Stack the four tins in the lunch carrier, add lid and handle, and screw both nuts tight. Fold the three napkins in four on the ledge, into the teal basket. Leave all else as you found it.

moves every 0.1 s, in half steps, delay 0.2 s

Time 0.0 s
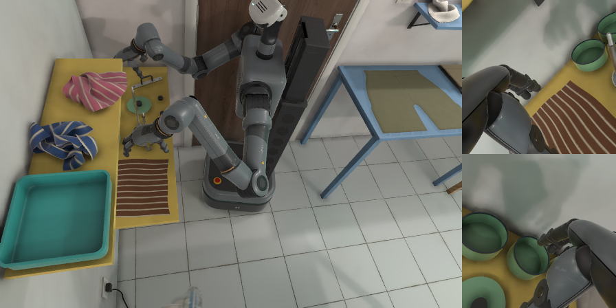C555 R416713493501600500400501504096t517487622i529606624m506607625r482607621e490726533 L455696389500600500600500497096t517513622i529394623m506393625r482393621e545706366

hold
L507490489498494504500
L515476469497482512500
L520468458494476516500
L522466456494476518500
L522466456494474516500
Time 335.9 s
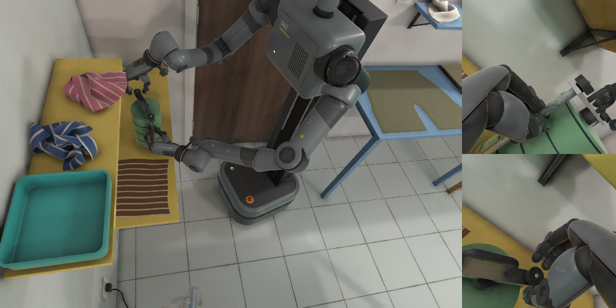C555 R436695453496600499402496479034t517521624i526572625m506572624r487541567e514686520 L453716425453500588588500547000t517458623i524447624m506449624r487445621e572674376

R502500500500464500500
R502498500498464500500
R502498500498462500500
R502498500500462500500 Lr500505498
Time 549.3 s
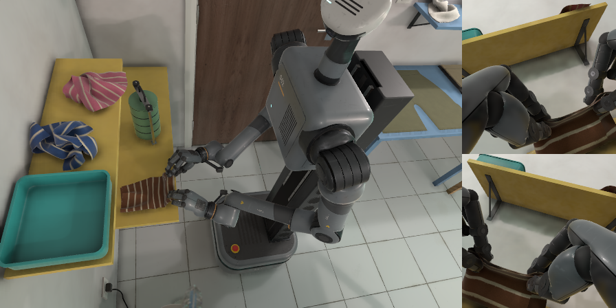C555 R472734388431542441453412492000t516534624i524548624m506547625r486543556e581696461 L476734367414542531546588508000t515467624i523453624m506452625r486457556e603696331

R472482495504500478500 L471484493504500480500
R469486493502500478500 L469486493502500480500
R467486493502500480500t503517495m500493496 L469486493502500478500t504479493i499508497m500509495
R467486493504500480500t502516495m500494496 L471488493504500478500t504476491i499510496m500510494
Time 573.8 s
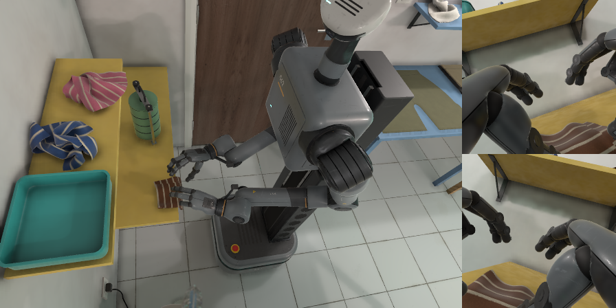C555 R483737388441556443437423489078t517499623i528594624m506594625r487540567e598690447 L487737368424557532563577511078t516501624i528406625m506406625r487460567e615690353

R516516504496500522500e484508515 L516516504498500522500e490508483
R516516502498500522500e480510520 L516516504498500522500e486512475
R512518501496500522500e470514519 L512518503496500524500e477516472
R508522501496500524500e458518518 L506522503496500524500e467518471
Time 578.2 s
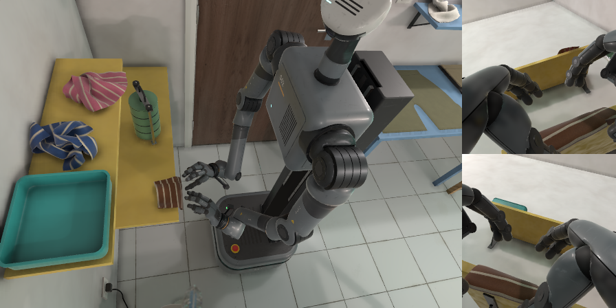C555 R490753389421505439495400499078t517499623i528594624m506594625r487540567e544698457 L494753369404505529505600501078t517501624i528406625m506406625r487460567e575699329

R503522494498500498500e495498431 L497518506502500500500e459496544
R496514496500500502500e491492411 L496514502502500500500e447490551
R476490496499500508500e485488432 L485502492498500504500e451488545
R470486497499502506500e478490476 L477494490e465488529
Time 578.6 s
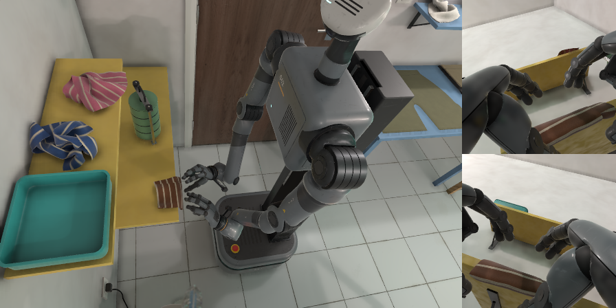C555 R491757388421503439496400500078t517499623i528594624m506594625r487540567e544698439 L493757370404502529502600502078t517501624i528406625m506406625r487460567e564699341

R484496500e482494496 L482496496e478492516
Re492498499 L492498499500498500500e487496507
Le494498503
L502500500
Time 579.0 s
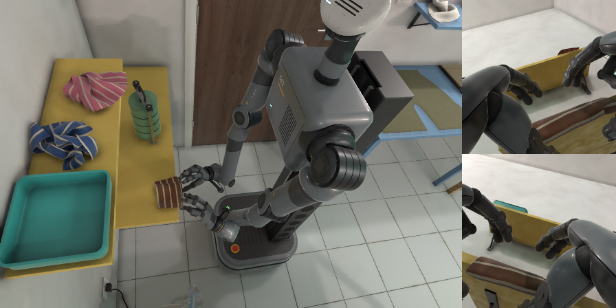C555 R486755387421500439500400500078t517499623i528594624m506594625r487540567e541697436 L489756368404500529500600500078t517501624i528406625m506406625r487460567e560697345

Le498498500
hold
Rt500502500i500498500m500499500 Lt500499500i500501500m500501500
Rt500506500i499494500m500495500 Lt500495500i500505500m500505500
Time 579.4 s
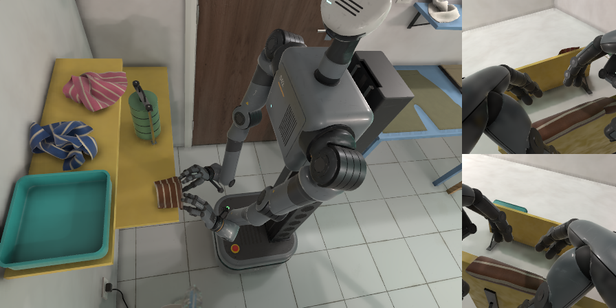C555 R486755387421500439500400500078t517499623i528594624m506594625r487540567e541697436 L490756368404500529500600500078t517501624i528406625m506406625r487460567e560697346

hold
Rt500506500i499494500m500495500 Lt500495500i500505500m500505500
Rt500505500i499494500m500495500 Lt500495500i499505500m500505500
Rt500505500i499494500m500495500 Lt500495500i499505500m500505500
Rt500505500i499495500m500495500 Lt500495500i500505500m500505500
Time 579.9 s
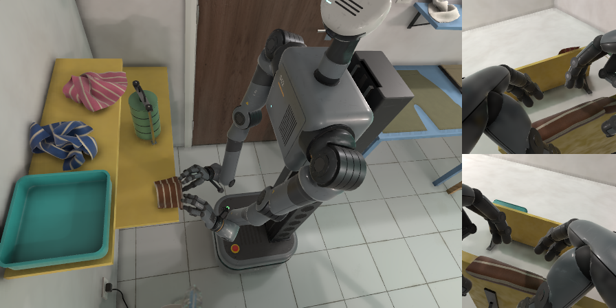C555 R486755387421500439500400500066t517505623i527587624m506589625r487540567e541697436 L490756368404500529500600500069t517496624i527411625m506411625r487460567e560697346

Rt500505500i499495500m500495500 Lt500495500i500505500m500505500
Rt500504500i500495500m500495500 Lt500495500i500505500m500505500
Rt500504500i500495500m500495500 Lt500496500i500505500m500505500
Rt500504500i500495500m500495500 Lt500496500i500505500m500505500
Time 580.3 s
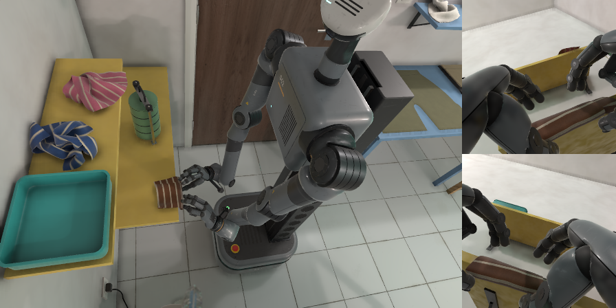C555 R486755387421500439500400500054t517511623i527580624m506583625r487540567e541697436 L490756368404500529500600500056t517490624i527418625m506417625r487460567e560697346

Rt500504500i500495500m500495500 Lt500496500i500505500m500505500
Rt500504500i500496500m500495500 Lt500496500i500505500m500505500
Rt500504500i500496500m500495500 Lt500496500i500505500m500505500
Rt500504500i500496500m500495500 Lt500496500i500505500m500505500
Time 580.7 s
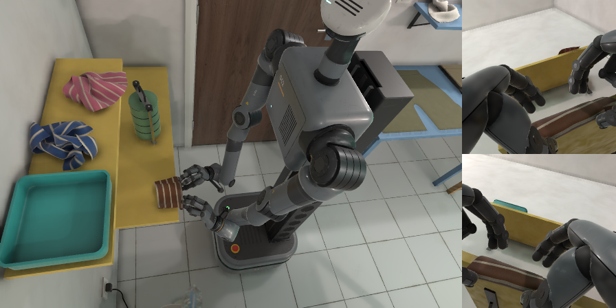C555 R486755387421500439500400500043t517516623i526574624m506576625r487540567e541697436 L490756368404500529500600500045t517485624i526424625m506423625r487460567e560697346

Rt500504500i500496500m500495500 Lt500496500i500505500m500505500
Rt500504500i500496500m500495500 Lt500496500i500505500m500505500
Rt500504500i500496500m500495500 Lt500496500i500505500m500505500
Rt500504500i500496500m500495500 Lt500496500i500505500m500505500
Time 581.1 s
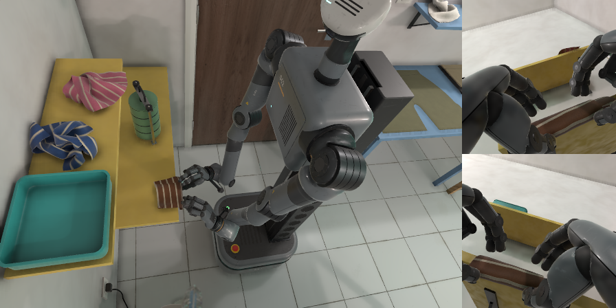C555 R486755387421500439500400500033t517520623i526569624m506570625r487540567e541697436 L490756368404500529500600500034t517481624i526430625m506430625r487460567e560697346

Rt500504500i500496500m500495500 Lt500495500i500505500m500505500
Rt500504500i500496500m500495500 Lt500495500i500505500m500505500
Rt500505500i500496500m500495500 Lt500495500i500505500m500505500
Rt500505500i500495500m500495500 Lt500495500i500505500m500506500
